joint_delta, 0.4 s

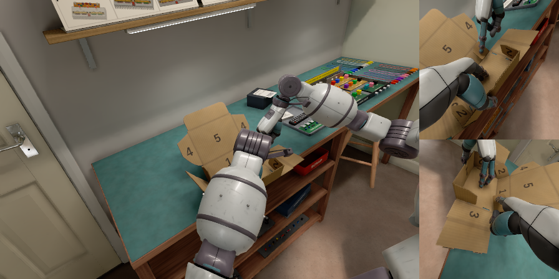R joints 65 26 -29 101 60 -97 -34, 694 -115 839, -5 -17 -98, 25 95 -18, 0, tips 34 100 109, 39 179 118, 7 50 81. L joints 59 42 -42 128 41 -88 31, 580 114 834, -13 7 -99, -89 44 15, 75, tips 27 -34 153, 30 -130 153, 6 -129 155. Torso joints 423. Base. Camera 159 499 1431, 72 -42 -56, -57 -82 -11

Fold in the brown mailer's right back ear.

R496491496500476512530500t501500500i498501499m500500500 L503497496489514487497485t501500500i500501500m501508502 B500500500
